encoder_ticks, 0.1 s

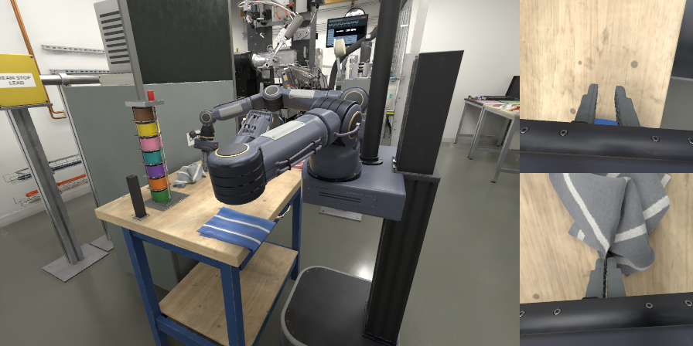R joints -5 88 32 28 -44 67 -64, 685 9 866, 7 21 -98, 100 -4 6, 2. L joints 71 79 84 143 -105 81 -20, 327 182 913, 25 -20 -95, -97 0 -26, 22. Torso joints 586. Base. Camera -50 855 1247, 43 -83 -37, -89 -45 -3
1986,3048,2408,2371,1545,2815,1318,2,2859,2946,3001,3672,852,2964,1819,22,586,0,0,2048

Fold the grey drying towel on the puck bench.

2011,2962,2423,2498,1508,2794,1375,0,2905,2951,3044,3650,912,2932,1758,28,587,0,0,2048
